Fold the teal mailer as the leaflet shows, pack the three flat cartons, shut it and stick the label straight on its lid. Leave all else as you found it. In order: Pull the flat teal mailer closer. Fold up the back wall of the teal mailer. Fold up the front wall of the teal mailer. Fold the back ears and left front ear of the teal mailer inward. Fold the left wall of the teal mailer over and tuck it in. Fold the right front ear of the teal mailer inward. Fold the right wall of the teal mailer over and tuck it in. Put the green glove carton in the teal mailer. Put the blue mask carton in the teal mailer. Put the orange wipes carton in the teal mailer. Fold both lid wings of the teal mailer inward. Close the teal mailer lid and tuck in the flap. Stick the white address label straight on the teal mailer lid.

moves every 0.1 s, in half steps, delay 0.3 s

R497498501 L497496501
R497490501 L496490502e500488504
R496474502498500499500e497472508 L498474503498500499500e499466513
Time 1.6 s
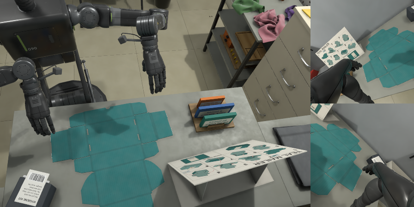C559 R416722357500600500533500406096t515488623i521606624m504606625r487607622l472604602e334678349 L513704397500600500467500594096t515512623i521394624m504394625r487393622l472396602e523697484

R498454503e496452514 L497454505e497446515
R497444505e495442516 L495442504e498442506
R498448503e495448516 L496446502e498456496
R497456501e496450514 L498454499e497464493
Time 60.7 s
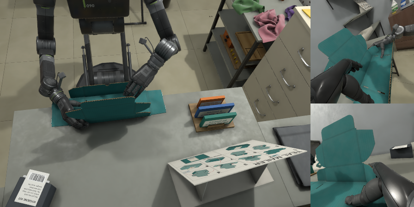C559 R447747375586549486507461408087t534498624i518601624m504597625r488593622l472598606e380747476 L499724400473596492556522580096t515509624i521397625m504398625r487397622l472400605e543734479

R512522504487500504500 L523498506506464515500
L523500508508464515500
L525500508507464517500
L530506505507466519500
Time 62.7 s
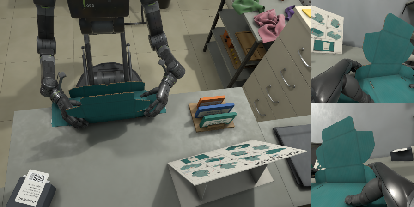C559 R447747375587547483506456410086t534498624i518601624m504597625r488593622l472598606e380747477 L509741391422556473482521596096t515509624i521396625m504398625r487397622l472400605e529746498

Rt470491498i503494502 L443502491i501503501e500500500
Rt470489497i503492502 L467500491i501503501e498500498
Rt470488497i503490502
R512524502i502490502
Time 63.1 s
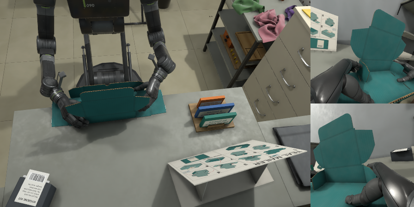C559 R447747375587547483506456410085t534498624i520600625m504597625r488593622l472598606e380747477 L496742396422556473482521596096t515509624i520397625m504398625r487397622l472400605e526748505

Rt470491498i501491501
R502500498500500500500t470492497i500494500
Li501498499
Rt478501499i499505499 L500500498i500497499
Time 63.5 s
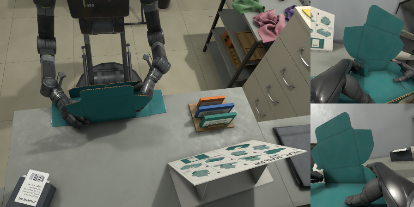C559 R447747375587546482505456410085t534496624i522595626m504597625r488593622l472598606e380747477 L493741396422556474483521596095t515509624i521400626m504398625r487397622l472400605e526748504

Rt479504499i499510498
Rt478507499i498511498 Li500496499
Rt476506499i499508499
Rt475504499i501502500
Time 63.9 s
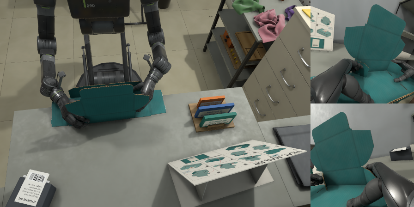C559 R447745375588545484504458409087t527494624i521595625m504597625r488593622l472598606e380747477 L494741396422556474483521596095t515509624i521399626m504398625r487397622l472400605e526748504

Ri504493502
Rt476501499i504490503
R500522498490500509500 L497502495
R506534503484498514500 L491504492
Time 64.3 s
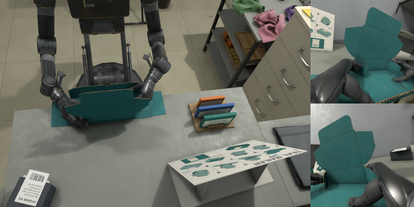C559 R447745375588545484504458409087t524499624i519605624m504597625r488593622l472598606e380747477 L493741396422556474483521596096t515509624i521397625m504398625r487397622l472400605e526748505

R507540505484496514500t476498497 L491504492
R508538503488498512500t469495495 L495504493i501500500
R510534500t467492495
Rt465489495
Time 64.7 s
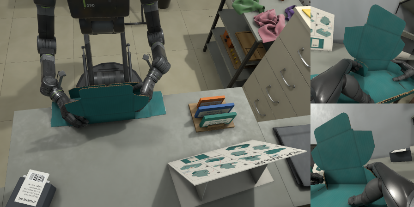C559 R446746375587546481505454411082t528501625i522600625m504597625r488593622l472598606e380747478 L492742396421556474483521596096t515509624i521397625m504398625r487397622l472400605e525748504

Rt463487495 Li499500500
hold
R510534502493498507500
L503502494
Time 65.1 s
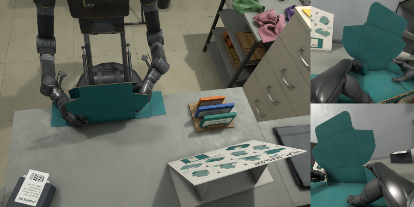C559 R446746375586547481506453412083t530501624i522601625m504597625r488593622l472598606e380747478 L492742395422556474483521596096t515509624i522398625m504398625r487397622l472400605e525748504

L503504492i500499500
hold
hold
L509502497502498500500i500498499
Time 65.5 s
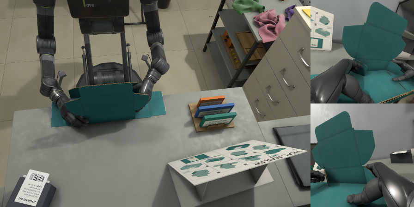C559 R446746375587547481506453412082t530502625i522600625m504597625r488593622l472598606e380747477 L492742395422556474483521596096t515509624i521398626m504398625r487397622l472400605e525748504

L546500502502494500500
L590498507500488500500
L616496509500486500500
L617498513500484500500i500497499
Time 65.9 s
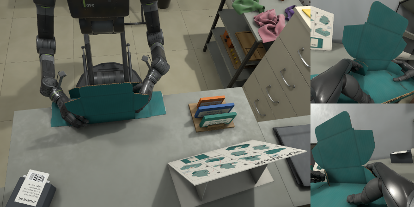C559 R446746375587547481506453412082t531502625i522600625m504597625r488593622l472598606e380747477 L493742395422556473482521596095t515509624i521400626m504398625r487397622l472400605e526748504

L597498526502480500500
L571500546502474500500e494504564
L525498569500468500500e449512589
L486500575500466500500e417514598
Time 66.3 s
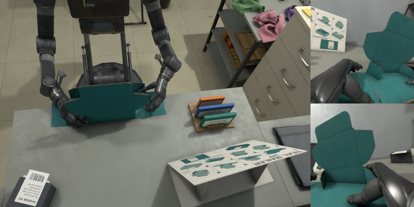C559 R446746375586547481506453412082t530502625i522600625m504597625r488593622l472598606e380747477 L512742397424556466474521594094t515509624i521401626m504398625r487397622l472400605e534746508

L457502538500474500500e435508562
L450506484e476506508
L464508437500496502500e509504457
L485508418e509506431
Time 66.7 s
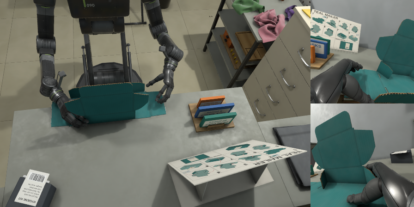C559 R446746375586547481506453412082t530502625i522600625m504597625r488593622l472598606e380747477 L519741410434556450453521586094t515509624i521401626m504398625r487397622l472400604e524748527

L483504416500500500500e508504424
L466502425500506500500e517498432
L447500451500516500500t500498501e528490452
L437502475500528500500t500497501e534488467
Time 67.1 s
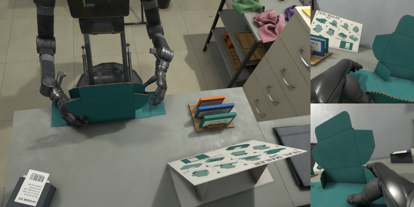C559 R446746375586547481506453412082t530502625i522600625m504597625r488593622l472598606e379747477 L513742399435556448450521584096t515511624i521401626m504398625r487397622l472400604e525749515

L437502500500534500500e540486480
L439502512502536500500e541486484
L442500509500530500500e523490484
L443502499500522500500
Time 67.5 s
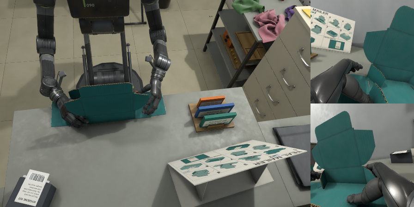C559 R446746375586547481506453412082t530502625i522600625m504597625r488593622l472598606e379747477 L502742391429556457462521590093t514508624i521401626m504398625r487397622l472400604e532747507

L453502492500514500500t502503499i501496499
L475500494502510500500i501495499
L522498502t501503499i500497499
L569498511500502500500
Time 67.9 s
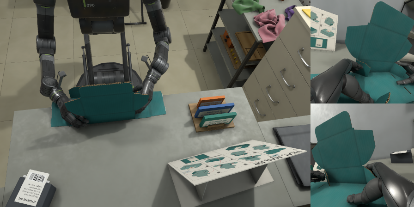C559 R446746375586547481506453412082t530502625i522600625m504597625r488593622l472598606e379747477 L490743393422556471480521596091t514506625i521401626m504398625r487397622l472400604e534745503

L597498516t500503500m500498500
L597496516m500499500
L562498508
Lt500499500
